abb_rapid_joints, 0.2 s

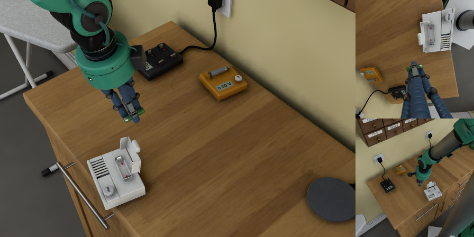R joints -46 -7 30 123 -2 22 73, 378 361 106, 15 14 -98, -41 -89 -20, 21. Torso joints 147. Camera 567 -267 791, -9 67 -74, 99 11 -3
MoveAbsJ [-46.5,-6.5,30.0,122.8,-1.7,21.7,73.4], vmax, fine, tool0;
g_MoveTo 20.7;
Set_torso [146.8];

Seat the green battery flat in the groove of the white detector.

MoveAbsJ [-45.3,-11.9,29.1,127.0,-1.8,19.3,53.2], vmax, fine, tool0;
g_MoveTo 0.0;
